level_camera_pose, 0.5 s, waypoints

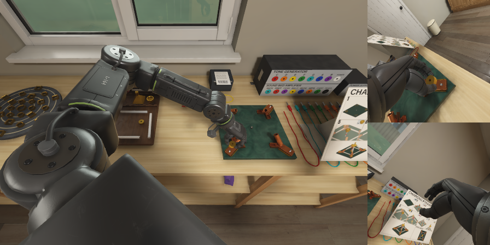R 515 254 91, 17 77 62, 20 -64 74, 28, tips 13 19 105, 20 59 105, 5 60 105, -8 34 55, -18 33 50. L 186 538 313, 0 100 0, -97 0 24, 18, tips 12 -24 104, 20 -54 105, 5 -55 105, -9 -35 47, -18 -35 43. Base. Head 40 52. Camera 624, 0 79 61, 100 0 0
R629563273517577562520436574028t500500500i500500500m500500500r500500500l500500500 L546634328500600500403500524018t500500500i500500500m500500500r500500500l500500500 B500500500 E500500

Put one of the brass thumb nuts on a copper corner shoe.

R628563273517576562520436574028i500499500r500500499 L547642328500600500403500525003t501488497i499506498m500506498
